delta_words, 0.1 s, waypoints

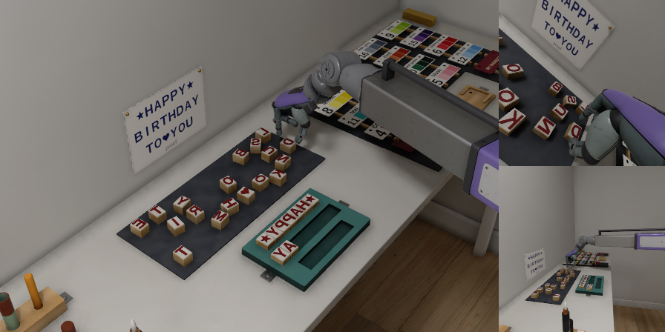R 72 888 1185, 0 100 -1, -80 1 60, 18, tips 15 22 122, 15 73 123, 7 37 87, -9 31 78, -18 32 70. Base. Camera 1743, -1 64 77, 100 2 0

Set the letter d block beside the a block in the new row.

R right 1 down 3 away 7 tipaway 0 close 1t501499500i500500500m500500500r500500500l500500500 B500501500
